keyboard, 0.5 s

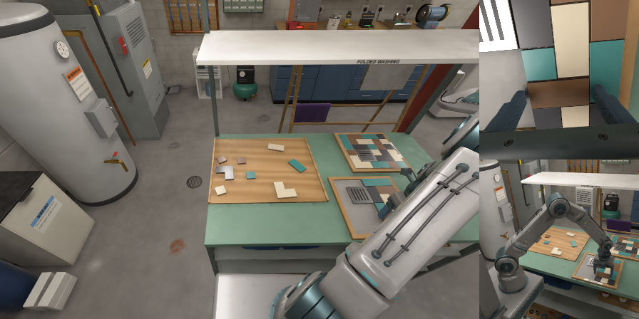R 568 686 375, 0 100 0, 100 0 2, 87. Base. Camera 717, 0 72 69, 100 0 0

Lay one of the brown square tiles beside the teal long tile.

> a5 r14 w2 x39
